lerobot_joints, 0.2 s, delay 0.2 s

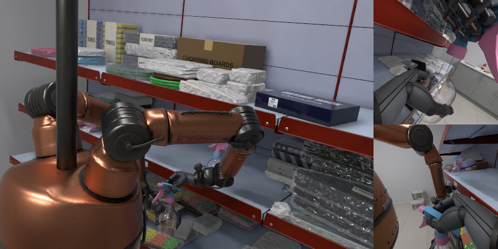R joints 29 74 21 91 15 54 -72, 359 -30 1167, -75 38 -55, 41 91 7, 6, tips 13 29 104, 17 48 105, 3 46 105, -10 45 102. L joints 7 101 -15 71 -98 -71 86, 368 -44 1028, -61 -73 -31, -77 64 1, 61, tips 13 -2 105, 18 -76 106, 4 -77 105, -10 -77 102. Torso joints 486. Camera -484 -770 1720, 75 60 -27, 64 -76 10
{"right_j1.pos": 29.0, "right_j2.pos": 73.9, "right_j3.pos": 21.4, "right_j4.pos": 90.7, "right_j5.pos": 15.3, "right_j6.pos": 53.9, "right_j7.pos": -71.7, "right_grip.pos": 7, "right_thumb_x.pos": 13.1, "right_thumb_y.pos": 29.0, "right_thumb_z.pos": 103.8, "right_index_x.pos": 17.2, "right_index_y.pos": 48.3, "right_index_z.pos": 105.2, "right_middle_x.pos": 3.1, "right_middle_y.pos": 46.1, "right_middle_z.pos": 104.9, "right_ring_x.pos": -10.4, "right_ring_y.pos": 45.0, "right_ring_z.pos": 101.8, "left_j1.pos": 7.3, "left_j2.pos": 101.5, "left_j3.pos": -15.1, "left_j4.pos": 70.7, "left_j5.pos": -98.0, "left_j6.pos": -70.9, "left_j7.pos": 86.2, "left_grip.pos": 76, "left_thumb_x.pos": 12.5, "left_thumb_y.pos": -2.4, "left_thumb_z.pos": 104.7, "left_index_x.pos": 17.8, "left_index_y.pos": -75.9, "left_index_z.pos": 105.5, "left_middle_x.pos": 3.5, "left_middle_y.pos": -76.9, "left_middle_z.pos": 105.3, "left_ring_x.pos": -10.5, "left_ring_y.pos": -77.0, "left_ring_z.pos": 102.0, "t1.pos": 486.3}

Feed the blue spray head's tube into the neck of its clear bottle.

{"right_j1.pos": 28.3, "right_j2.pos": 71.2, "right_j3.pos": 21.6, "right_j4.pos": 98.2, "right_j5.pos": 13.7, "right_j6.pos": 42.2, "right_j7.pos": -75.0, "right_grip.pos": 0, "right_thumb_x.pos": 13.1, "right_thumb_y.pos": 43.7, "right_thumb_z.pos": 99.0, "right_index_x.pos": 17.0, "right_index_y.pos": 41.0, "right_index_z.pos": 102.7, "right_middle_x.pos": 3.9, "right_middle_y.pos": 39.7, "right_middle_z.pos": 101.8, "right_ring_x.pos": -10.1, "right_ring_y.pos": 43.4, "right_ring_z.pos": 101.1, "left_j1.pos": 7.3, "left_j2.pos": 101.5, "left_j3.pos": -15.1, "left_j4.pos": 70.7, "left_j5.pos": -98.0, "left_j6.pos": -70.9, "left_j7.pos": 86.2, "left_grip.pos": 58, "left_thumb_x.pos": 14.5, "left_thumb_y.pos": -35.4, "left_thumb_z.pos": 100.7, "left_index_x.pos": 17.2, "left_index_y.pos": -56.6, "left_index_z.pos": 104.6, "left_middle_x.pos": 3.2, "left_middle_y.pos": -66.3, "left_middle_z.pos": 104.4, "left_ring_x.pos": -10.0, "left_ring_y.pos": -70.9, "left_ring_z.pos": 102.1, "t1.pos": 486.3}
